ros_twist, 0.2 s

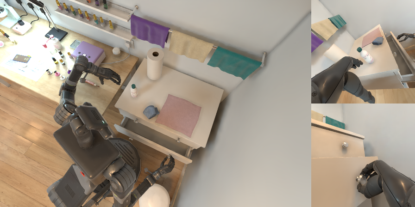R 366 -332 50, 89 29 -35, 45 -60 66, 25, tips 15 28 124, 22 68 126, 4 68 125, -13 63 122, -28 65 110. L 391 279 431, 11 -14 -98, -63 75 -18, 96, tips 15 12 123, 21 -106 124, 4 -106 125, -13 -107 122, -28 -104 102. Base. Camera 148 -302 1397, 33 25 -91, 69 -73 5

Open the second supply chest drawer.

right_twist: {linear: {x: -0.084, y: -0.027, z: 0.000}, angular: {x: 0.00, y: 0.00, z: 0.00}}
right_gripper: {position: 0.010}
right_thumb: {thumb_x: 0.000, thumb_y: 0.000, thumb_z: 0.000}
right_index: {index_x: 0.000, index_y: 0.000, index_z: 0.000}
right_middle: {middle_x: 0.000, middle_y: 0.000, middle_z: 0.000}
right_ring: {ring_x: 0.000, ring_y: 0.000, ring_z: 0.000}
right_little: {little_x: 0.000, little_y: 0.000, little_z: 0.000}
left_twist: {linear: {x: 0.000, y: 0.000, z: 0.000}, angular: {x: 0.00, y: 0.00, z: 0.00}}
left_gripper: {position: 0.096}
left_thumb: {thumb_x: 0.000, thumb_y: 0.000, thumb_z: 0.000}
left_index: {index_x: 0.000, index_y: 0.000, index_z: 0.000}
left_middle: {middle_x: 0.000, middle_y: 0.000, middle_z: 0.000}
left_ring: {ring_x: 0.000, ring_y: 0.000, ring_z: 0.000}
left_little: {little_x: 0.000, little_y: 0.000, little_z: 0.000}
cmd_vel: {linear: {x: 0.000, y: 0.000}, angular: {z: 0.00}}
